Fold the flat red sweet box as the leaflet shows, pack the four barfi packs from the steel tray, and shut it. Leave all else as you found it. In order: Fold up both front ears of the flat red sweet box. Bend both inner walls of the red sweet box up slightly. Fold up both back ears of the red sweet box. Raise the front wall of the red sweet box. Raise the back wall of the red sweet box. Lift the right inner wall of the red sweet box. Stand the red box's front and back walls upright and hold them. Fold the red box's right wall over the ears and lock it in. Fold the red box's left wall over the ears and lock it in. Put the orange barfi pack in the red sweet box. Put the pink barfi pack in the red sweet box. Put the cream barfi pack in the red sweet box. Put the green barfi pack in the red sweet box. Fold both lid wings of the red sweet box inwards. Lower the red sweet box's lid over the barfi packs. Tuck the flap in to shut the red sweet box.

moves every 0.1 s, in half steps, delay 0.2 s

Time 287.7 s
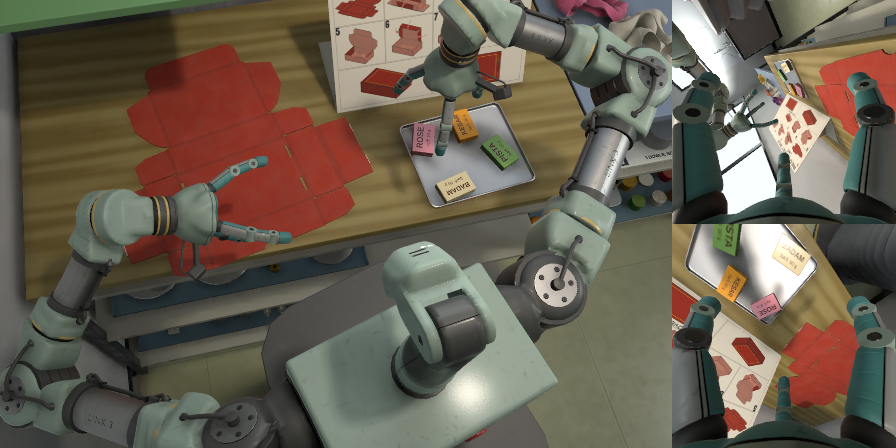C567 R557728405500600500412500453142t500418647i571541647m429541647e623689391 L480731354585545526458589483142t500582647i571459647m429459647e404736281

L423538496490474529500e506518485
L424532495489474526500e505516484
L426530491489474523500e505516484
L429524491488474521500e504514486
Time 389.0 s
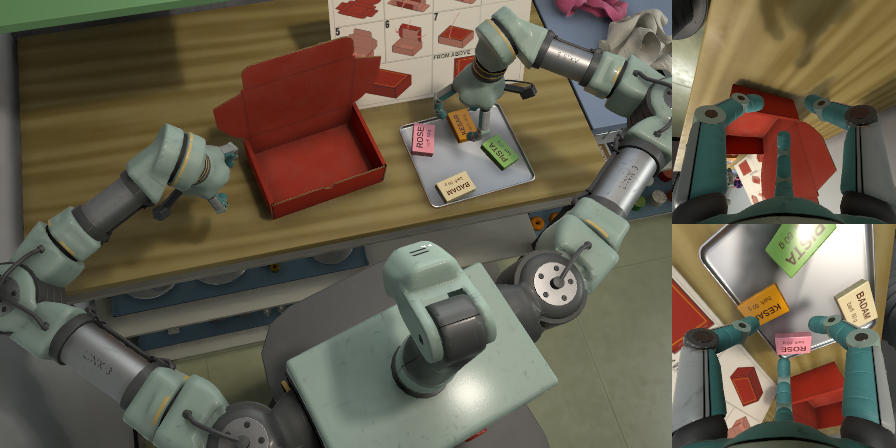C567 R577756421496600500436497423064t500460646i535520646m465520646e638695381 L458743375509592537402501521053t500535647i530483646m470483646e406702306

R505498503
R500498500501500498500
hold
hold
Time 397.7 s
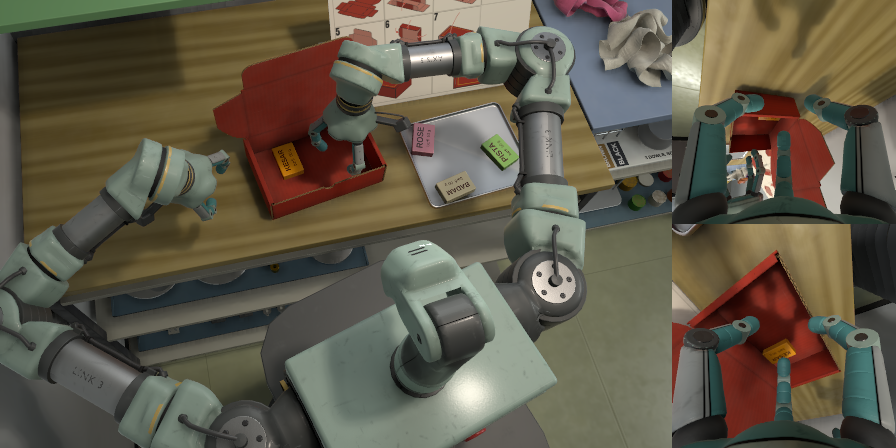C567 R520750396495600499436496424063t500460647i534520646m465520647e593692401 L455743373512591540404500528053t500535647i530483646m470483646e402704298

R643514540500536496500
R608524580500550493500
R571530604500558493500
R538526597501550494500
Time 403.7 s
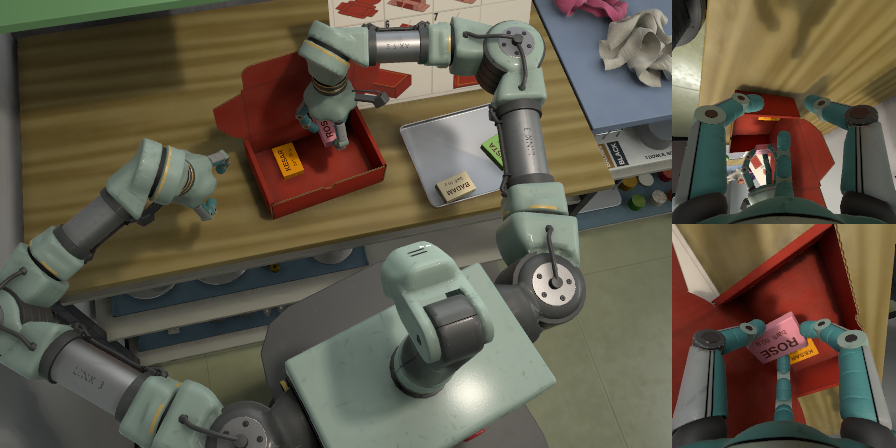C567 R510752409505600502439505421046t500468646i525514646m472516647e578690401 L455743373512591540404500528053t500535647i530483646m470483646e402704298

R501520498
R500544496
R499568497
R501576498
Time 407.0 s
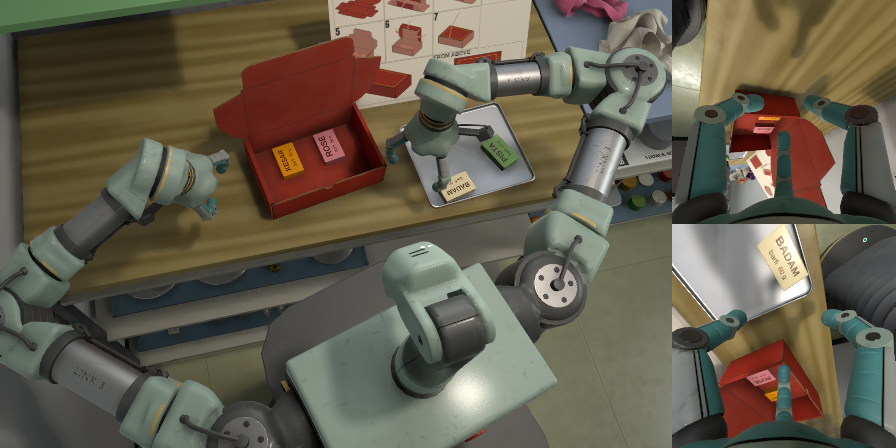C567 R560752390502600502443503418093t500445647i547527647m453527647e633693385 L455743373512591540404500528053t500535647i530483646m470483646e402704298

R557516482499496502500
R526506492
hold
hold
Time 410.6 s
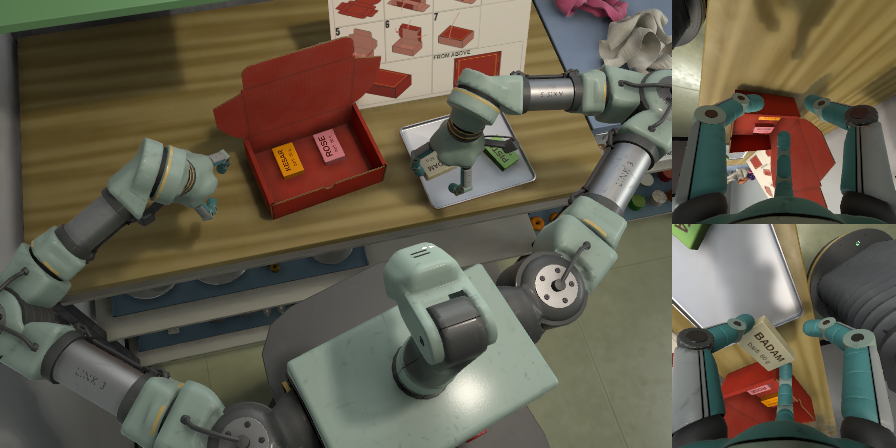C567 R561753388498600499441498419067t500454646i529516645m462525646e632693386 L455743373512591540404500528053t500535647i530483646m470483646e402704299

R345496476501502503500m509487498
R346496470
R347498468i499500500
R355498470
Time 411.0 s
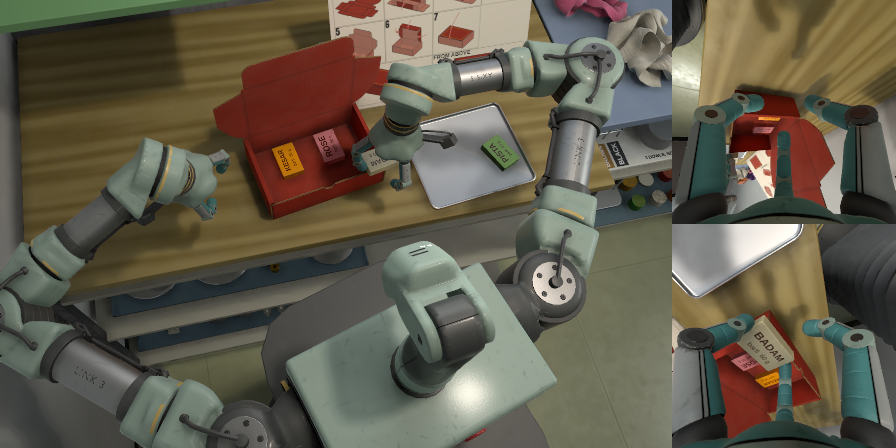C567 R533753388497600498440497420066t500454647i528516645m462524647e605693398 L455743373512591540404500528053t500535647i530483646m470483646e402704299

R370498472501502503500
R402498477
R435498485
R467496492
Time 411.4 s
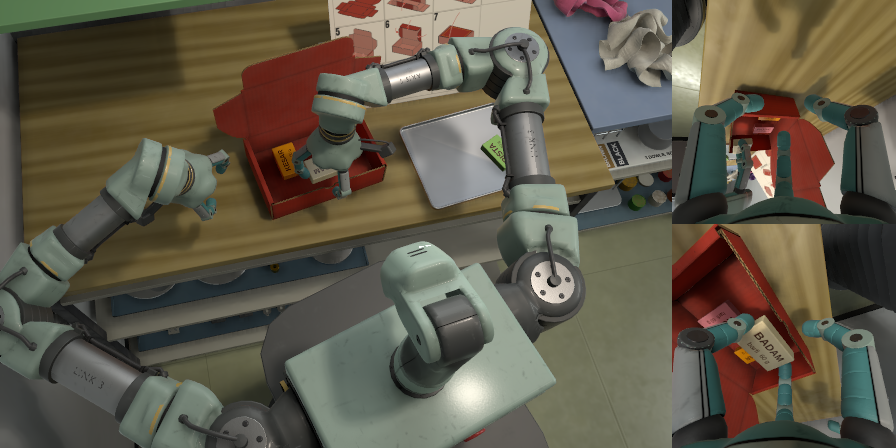C567 R507753383496600498439496421066t500454647i527516645m462524647e577694402 L455743373512591540404500528053t500535647i530483646m470483646e402704299

Rt500511498m509486497
hold
hold
hold
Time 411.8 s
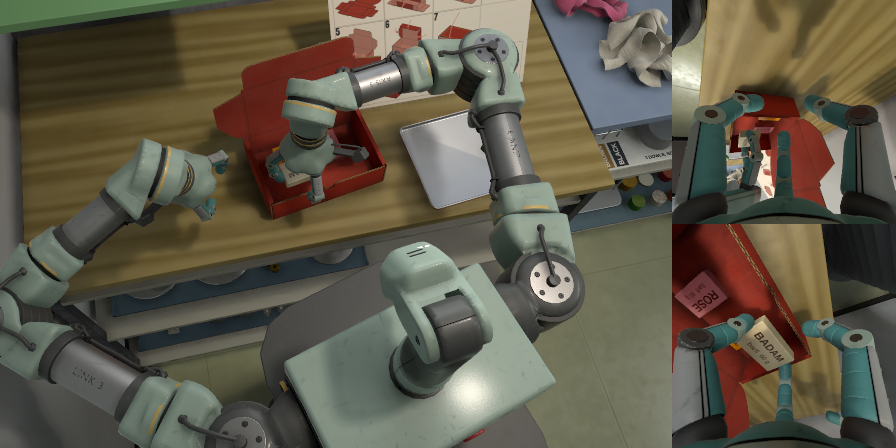C567 R498753381496600498439496421066t500454647i527516645m462524647e569694401 L455743373512591540404500528053t500535647i530483646m470483646e402704299

hold
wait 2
R504498500
hold
hold
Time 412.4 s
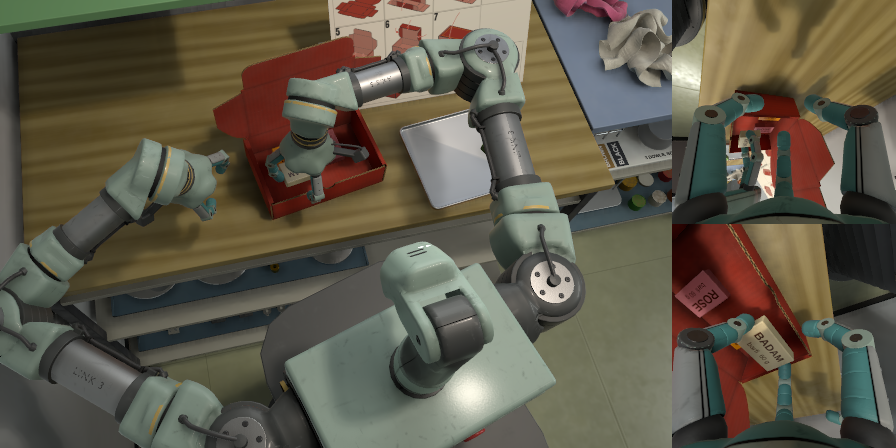C567 R498753382495600498439496421066t500455647i527516645m461524647e569694401 L455743373512591540404500528053t500535647i530483646m470483646e402704298

hold
R501514498
R503532499
R503558499
R503574499
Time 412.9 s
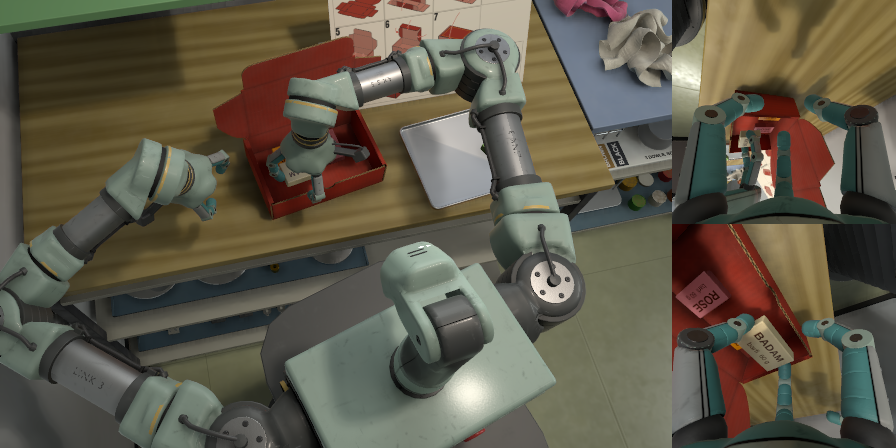C567 R499753382495600498439496421066t500455647i527516645m461524647e569694401 L455743373512591540404500528053t500535647i530483646m470483646e402704299

R501574498
R500562500e497538498
R498546499e497528498
R497534501t500508499m508492499e497522498
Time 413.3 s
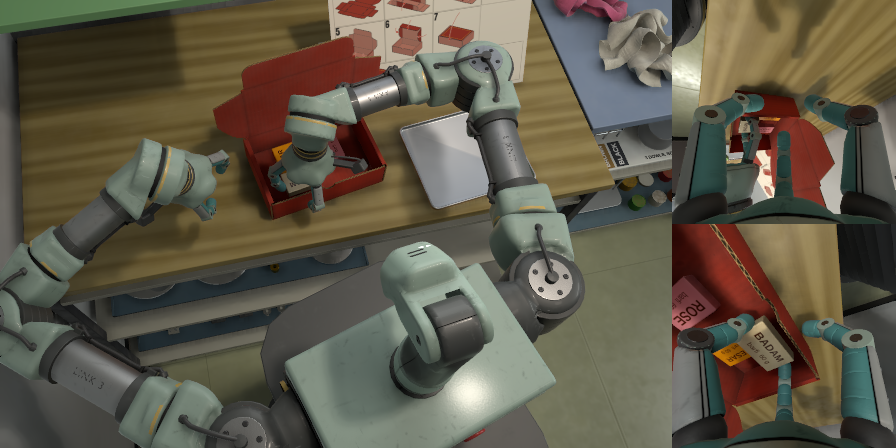C567 R499765382496600498439496421066t500455647i527516645m461524647e569702401 L455743373512591540404500528053t500535647i530483646m470483646e402704299

R498522499t500503500m502496500e498516499
Rt500499500i501500500m499500500
Rt500497500i502501500m498500500
Rt500496500i504502500m497501500
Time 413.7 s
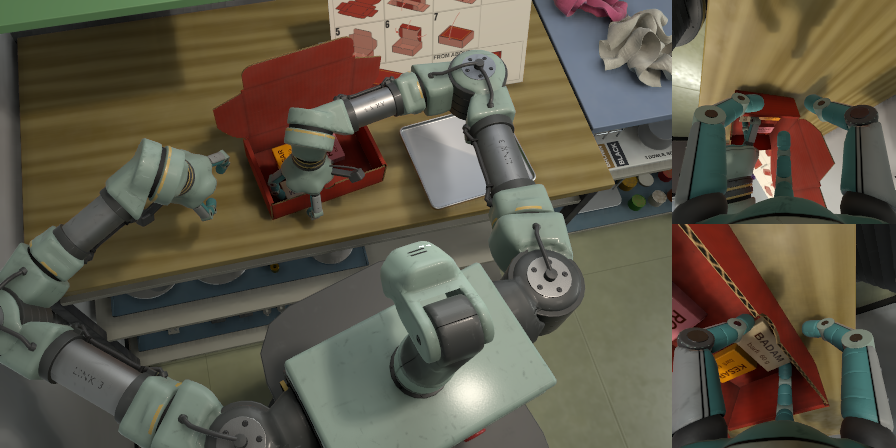C567 R498772382496600498439496421067t500454647i527516645m461525647e568706401 L455743373512591540404500528053t500535647i530483646m470483646e402704298

Rt500496500i504503500m497501500
Rt500493500i514508501m493503500
Rt500495500i514508502m496501500
Rm498500500
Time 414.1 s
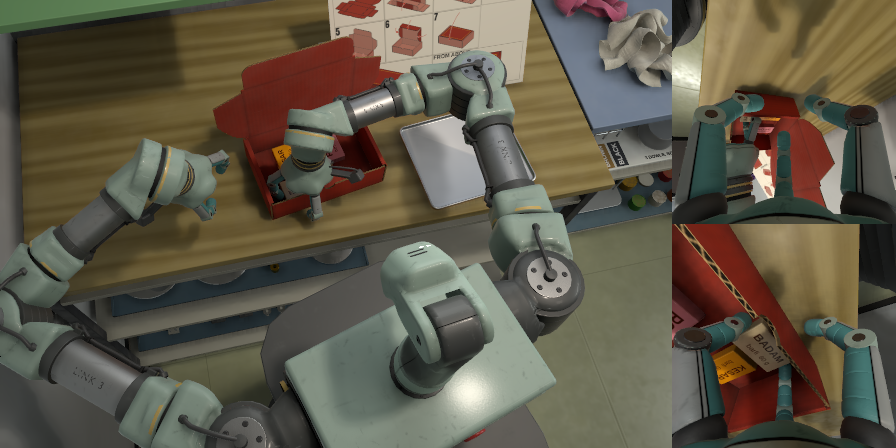C567 R498773382495600498439496421075t500450647i531518645m458526647e568706401 L455743373512591540404500528053t500535647i530483646m470483646e402704298

Rt500501500
R503494499i503502500
R503480499
R501460498t500501500
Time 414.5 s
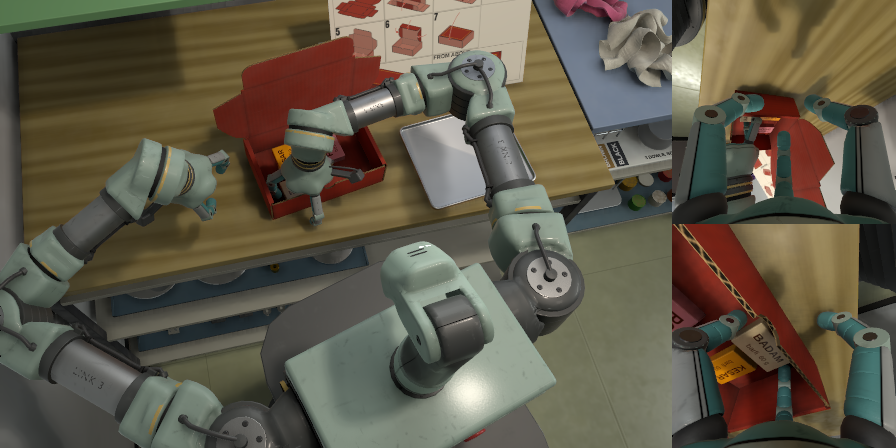C567 R498773382495600498439496421089t500446647i544525647m454527647e568706401 L455743373512591540404500528053t500535647i530483646m470483646e402704298

R501428498
R505402499t500498500i503501500m498501500
R527396505500504500500
R557410513500510500500i502501500
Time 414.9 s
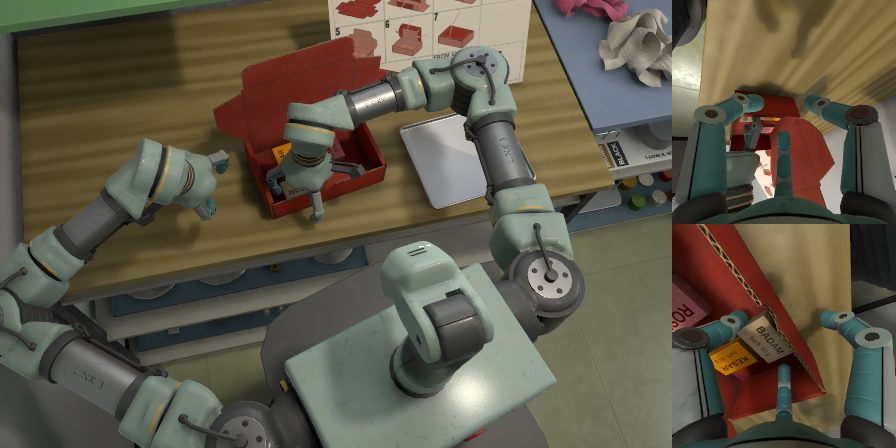C567 R498767382495600498439496421089t500447647i545526647m454527647e568703401 L455743373512591540404500528053t500535647i530483646m470483646e402704298

R601446525498518499500m499500500
R636480536498524499500
R659502541498528499500
R665510544498532499500
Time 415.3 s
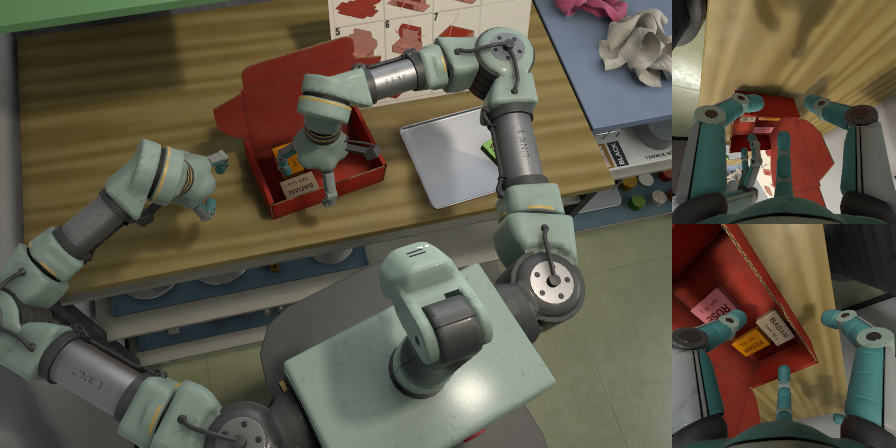C567 R506752384495600499435496424093t500445647i547527647m453528647e577693402 L455743373512591540404500528053t500535647i530483646m470483646e402704298

R664510541499542497500
R662510540499554497500
R662510540500570496500
R661510542500582496500
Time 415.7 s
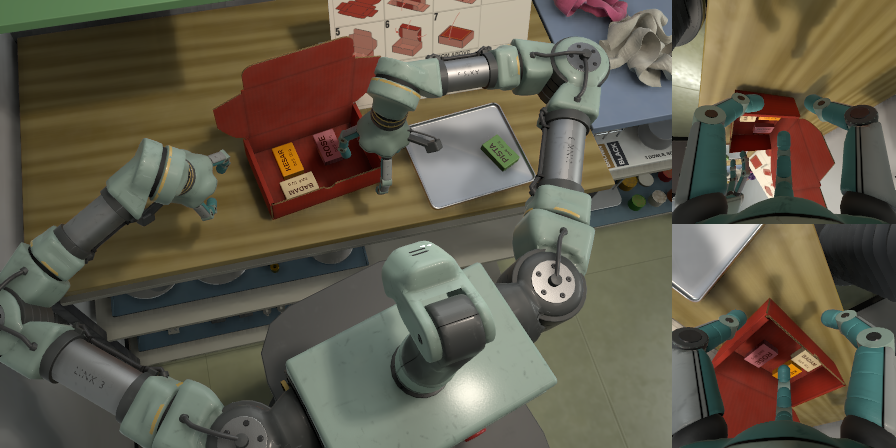C567 R534753392495600499421495438093t500445647i547527647m453527647e607695398 L455743373512591540404500528053t500535647i530483646m470483646e402704298

R663510543499592495500e628506417
R661508542499594495500
R655508540499592495500
R641506537500584496500
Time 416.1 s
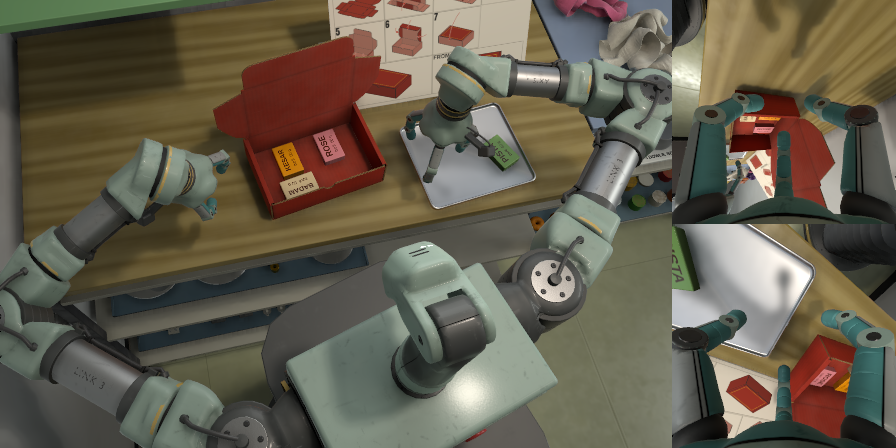C567 R563755400497600500402497480093t500445647i547527647m453527647e633697385 L455743373512591540404500528053t500535647i530483646m470483646e402704298

R609504527500566496500
R575502519499546497500
R539500509499524497500
hold
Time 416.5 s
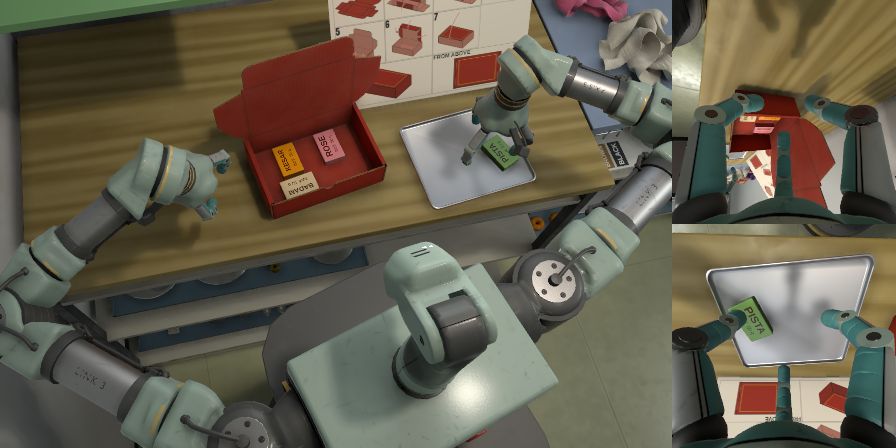C567 R590757407499600500406499535093t500445647i547527647m453527647e651698369 L455742373512591540404500528053t500535647i530483646m470483646e402704299

hold
hold
hold
hold
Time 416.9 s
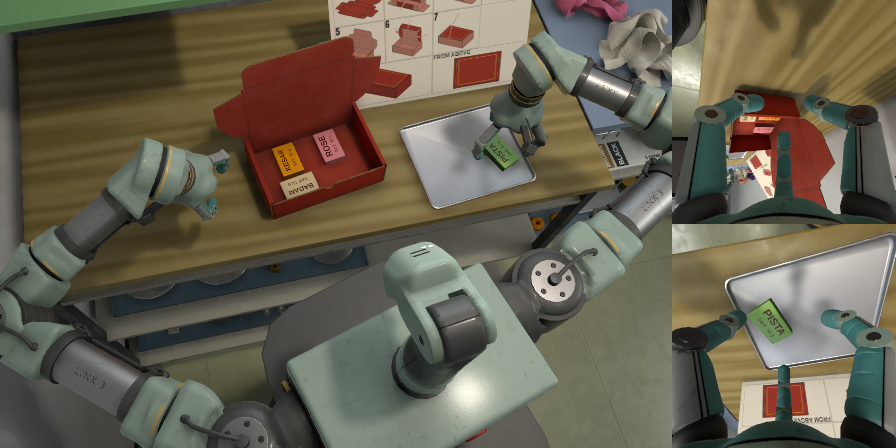C567 R593757408500600500409500542093t500445647i547527647m453527647e651698368 L455743373512591540404500528053t500535647i530483646m470483646e402704299

hold
R495496497
hold
hold
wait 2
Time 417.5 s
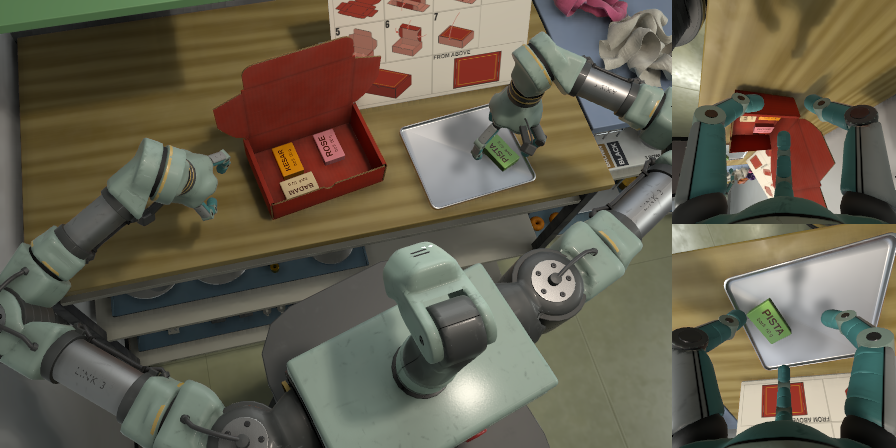C567 R593757408500600500409500541093t500445647i547527647m453527647e651698368 L455743373512591540404500528053t500535647i530483646m470483646e402704299

R500516496
R500536493500498500500
R501558491500496500500
R500564493
R499558495502496501500
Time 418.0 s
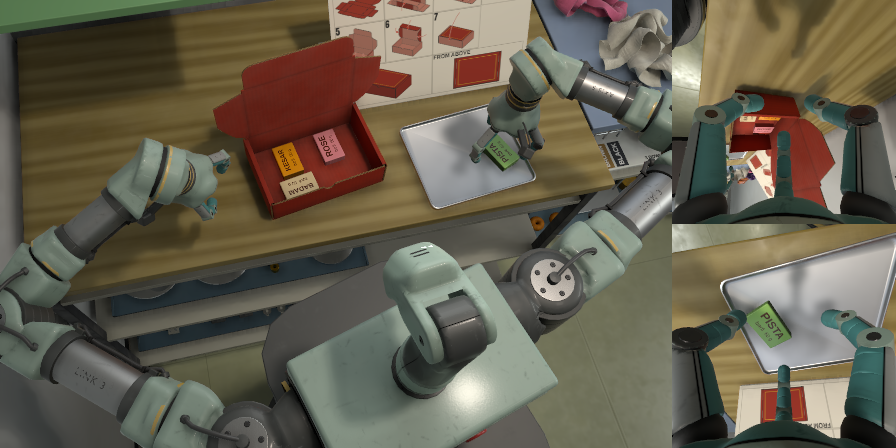C567 R593761407500600500409500541093t500445647i547527647m453527647e651699368 L455743373512591540404500528053t500535647i530483646m470483646e402704299

R499544495t500504500i496498500m503498500
R500526496t500512500i489494500m510494500
R499510497500500500500
Rt500501500i498499500m502499500
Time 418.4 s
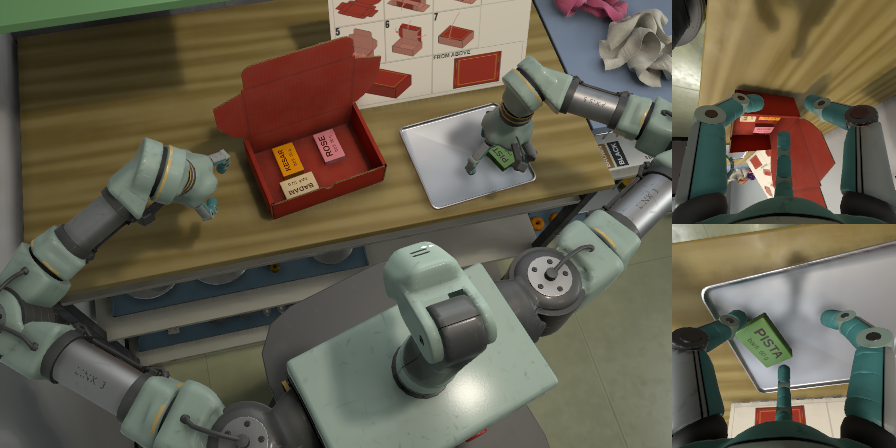C567 R593771407500600500408500539090t500447647i546526647m454527647e651701368 L455743373512591540404500528053t500535647i530483646m470483646e402704299

Rt500502499i496498499m505497499
Rt500506499i493496499m509494499
R499494497t500509499i490494498m510493498
R499478497t500512499i490494498m511491498
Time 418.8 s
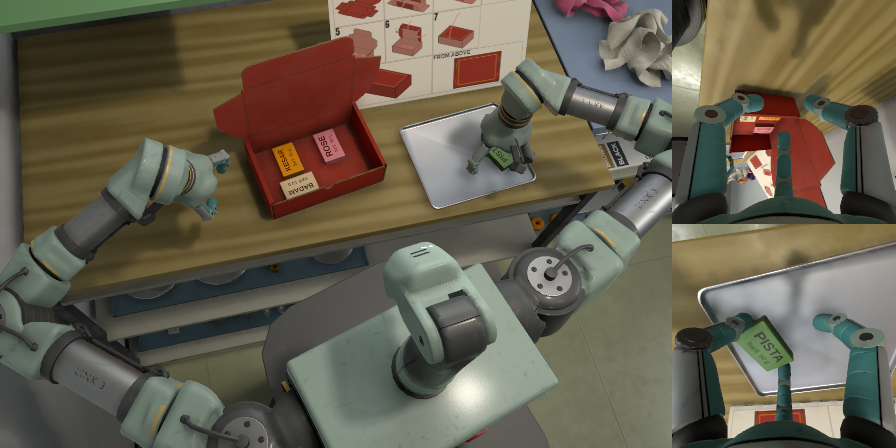C567 R593772407500600500408500539077t500453646i538522646m459524647e651701368 L455743373512591540404500528053t500535647i530483646m470483646e402704299

R498456496t500512499i493496499m511489498
R493426496500496500500t500512498i495497499m510488498
R481408493501486498500m510487498
R444416485501460498500t500510498i500500501m508487498e466478538 Le501500503
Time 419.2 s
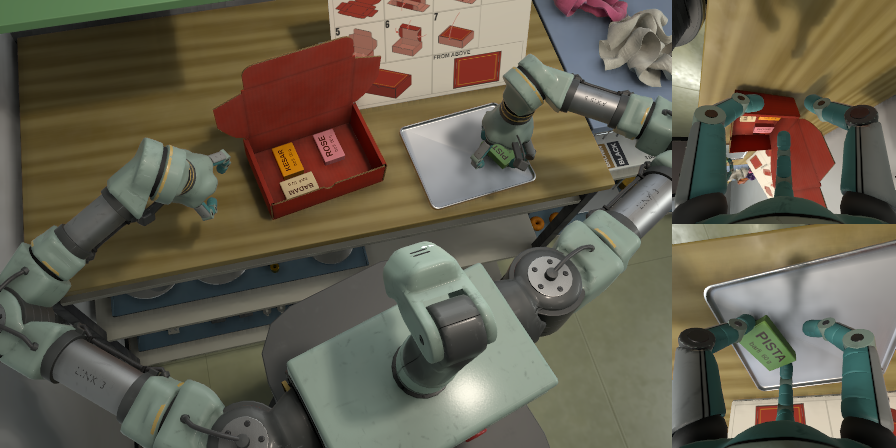C567 R593768407500600500408500539065t500455647i527516644m462526646e651701368 L455743373512591540404500528053t500535647i530483646m470483646e402704299

R403438475499430497500t500508499i503502501m507488498
R369464467499404495500t500506499i504503501m505489499
R350480463499392495500t500505499i505503501m504490499
R340490461499390495500t500506499
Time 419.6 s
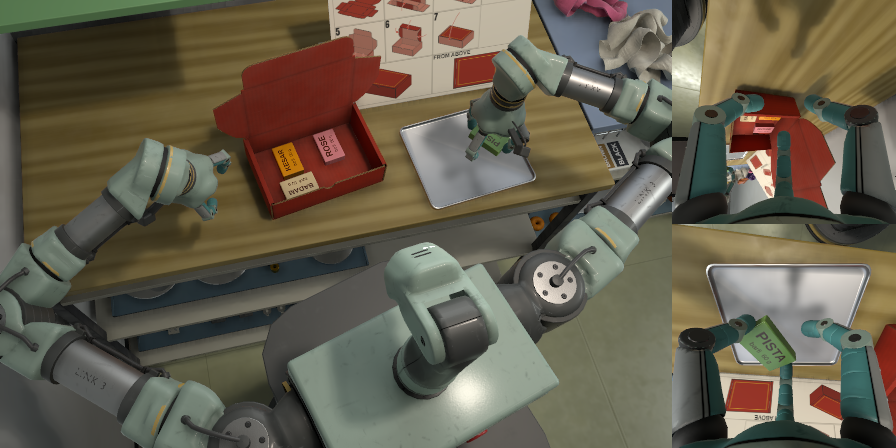C567 R582755404501600500401501512065t500456647i527516645m462526647e647698373 L455742373512591540404500528053t500535647i530483646m470483646e402704299

R334492458498394496500t500510499i498499500m509488498
R333494457499412497500t500511498i495497498m511487497e336480582
R333492457499430497500t500512498
R337492457500448500500t500511498i497498499
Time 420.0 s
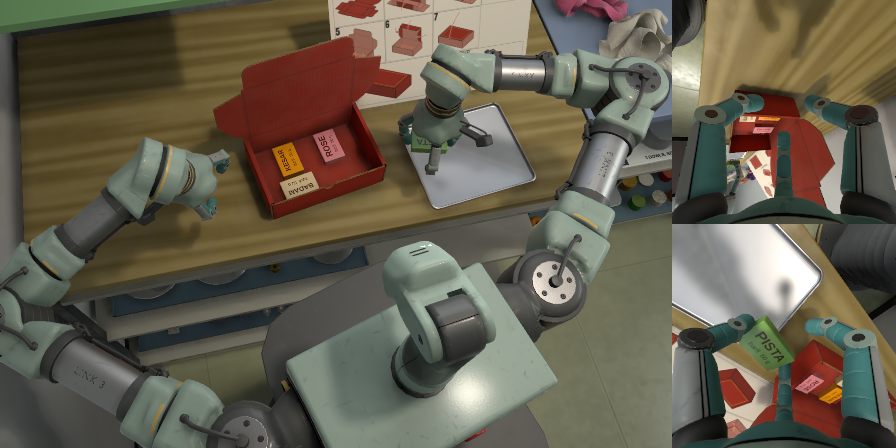C567 R550753398504600501417504444067t500455647i529517645m461524647e618694394 L455743373512591540404500528053t500535647i530483646m470483646e402704299

R349494460500460500500
R382496468500472500500
R418496477500482500500
R459496487t500510499i501501501m509487498
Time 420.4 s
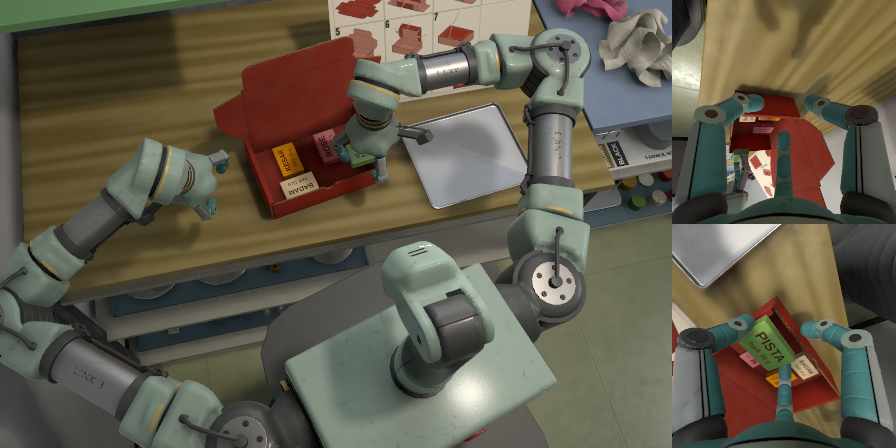C567 R526753392505600502435505425065t500455646i526515644m461524647e595692400 L455743373512591540404500528053t500535647i530483646m470483646e402704299

R485496494t500509499i502501501m508488498
hold
Ri502501500m507489498
hold
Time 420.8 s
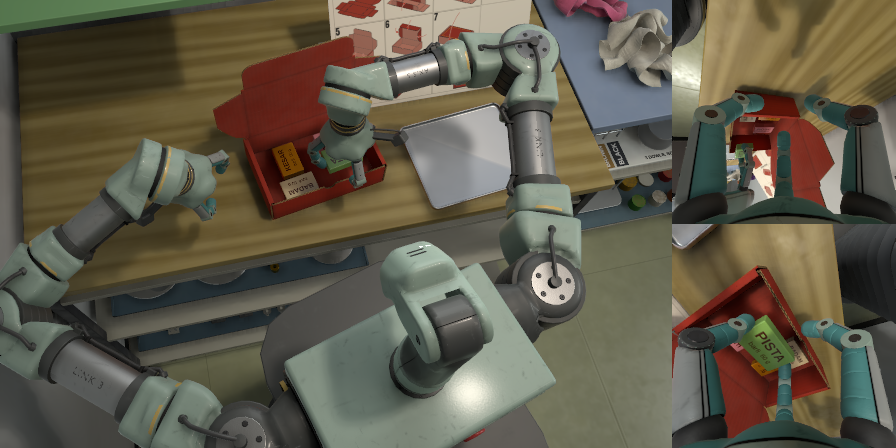C567 R518753390505600502439505421066t500455647i527516645m461524647e584691402 L455742373512591540404500528053t500535647i530483646m470483646e402704298

hold
Rt500511499i498499500m510487498
Rt500511498i498498499
R503498499m511486497
Ri499499500m510487498
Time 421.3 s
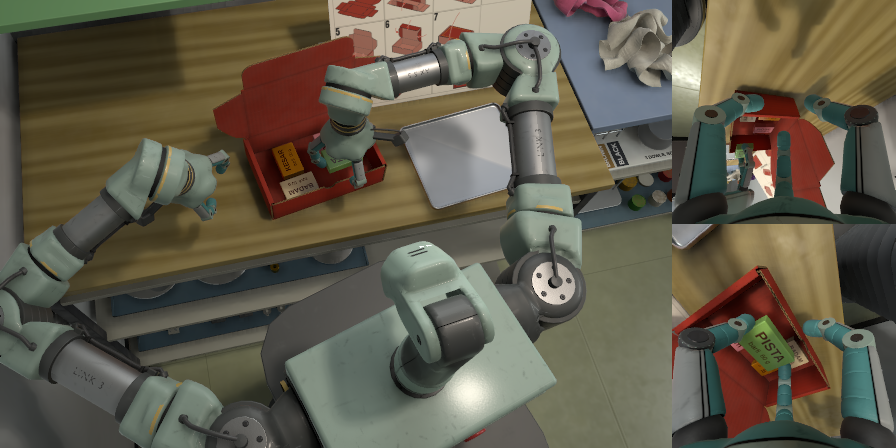C567 R518753390505600502439505421066t500455647i528516645m460524647e584692402 L455743373512591540404500528053t500535647i530483646m470483646e402704298

Rt500509498i501501500m509487498
hold
Rt500508499i502501501m508488499
Rt500509499i501500501m509488498
R501506498t500511499i498499500m511487498
R501520498500498500500t500511498m512487497
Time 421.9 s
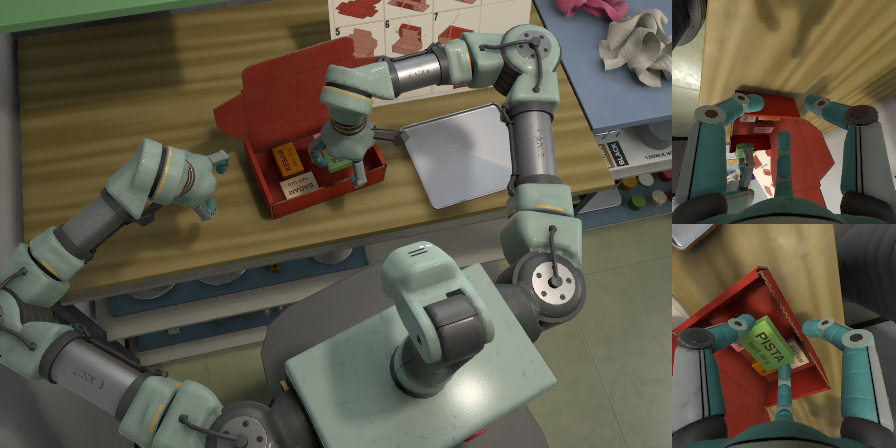C567 R518753390505600502439505421067t500455646i528516645m460524647e584692402 L455743373512591540404500528053t500535647i530483646m470483646e402704298

R501544498
R501566498t500510499i500501500m510487498
R501576498t500508499i502501500m509488498
R503570499i503502501m508489499
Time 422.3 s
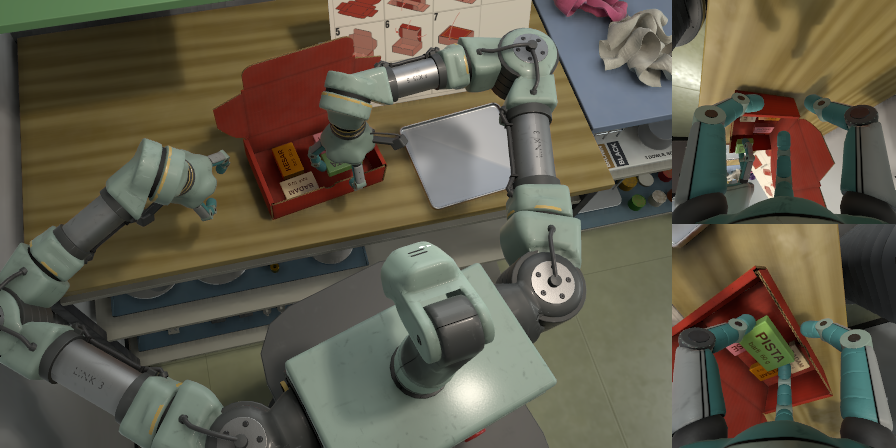C567 R518760390505600502440505421065t500456647i526515645m460524647e584696402 L455743373512591540404500528053t500535647i530483646m470483646e402704298

R503554499t500507499i504502501m507490499
R503542502t500508498i501501500m508489498
R504528500t500504499m505494499
R502514501t500500501i498499499m501500500
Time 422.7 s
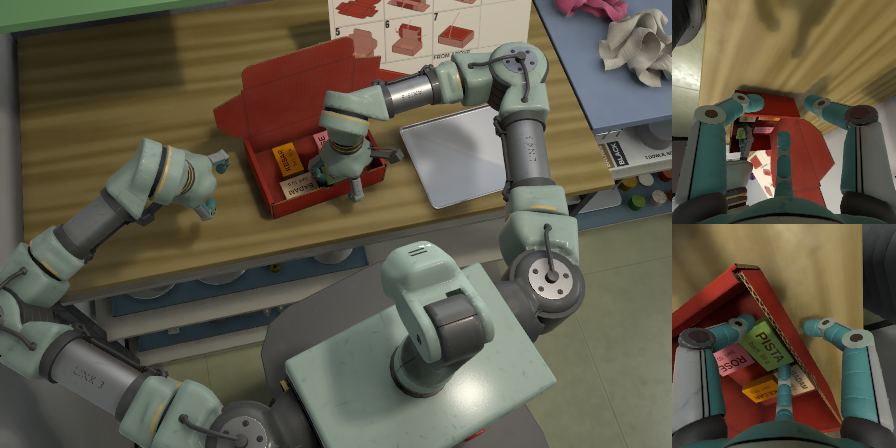C567 R518770390505600502440505420068t500455647i529517645m459524647e584702402 L455743373512591540404500528053t500535647i530483646m470483646e402704298

Rt500499500i501500500m499501500
Rt500498500i502501500m497501500
Rt500497499i504502500m496501500
Rt500493500i511506501m492504500
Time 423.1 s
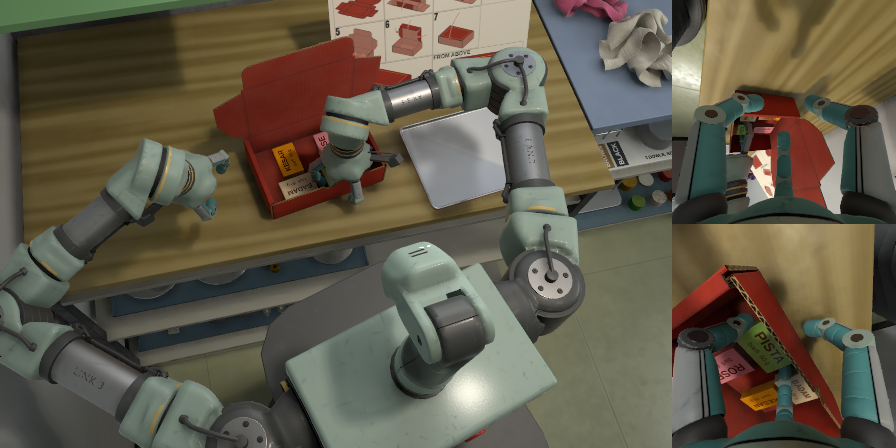C567 R518773391505600502439505421070t500453647i529517645m459525647e584704402 L455742373512591540404500528053t500535647i530483646m470483646e402704298

Rt500493500i514508501m490504500
Rt500497500i512507501m490504500
Rt500501500i508505501m491503500
Rm493503500
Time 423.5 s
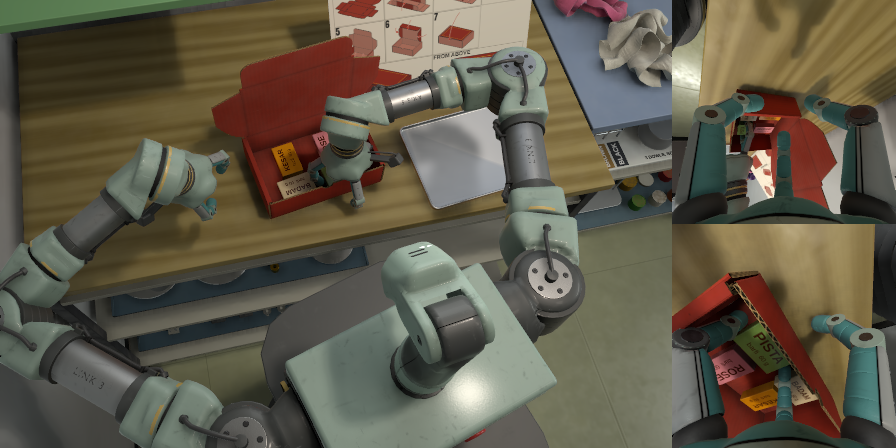C567 R518773391505600502440505420086t500446647i539523646m454527646e584704402 L455743373512591540404500528053t500535647i530483646m470483646e402704298

R501490498 L500498500
R501474498m501500500 L498496503501498498500
R501444498m504498500 L496494511503494495500
R501412498 L490492522502490492500
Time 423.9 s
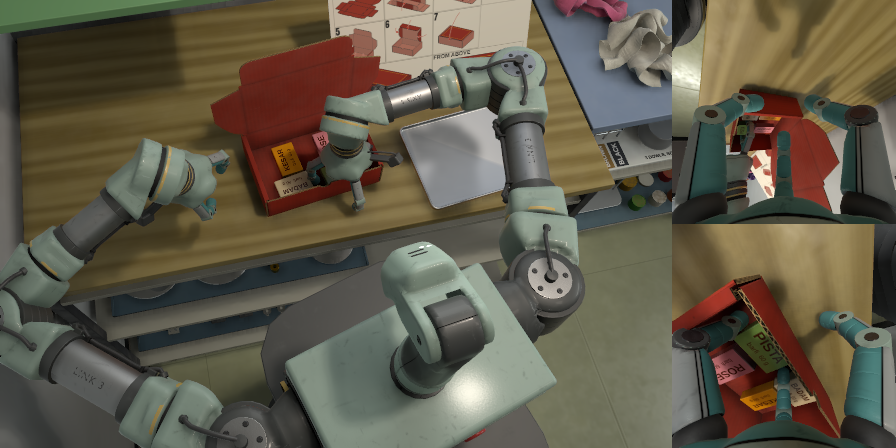C567 R518772391505600502440505420094t500448647i545526647m447530647e584704402 L455743373512591540404500528053t500535647i530483646m470483646e402704298

R511394504501502503500t500508500i493496500m510495500 L482490531503486488500
R530392516501502505500t500511500i490494500m511494500 L476486541504482486500
R562410537503506511500t500511500i490494500m511494500 L471486550506480482500
R598434562503508518500t500511500i490494500m510494500 L471484557506478482500
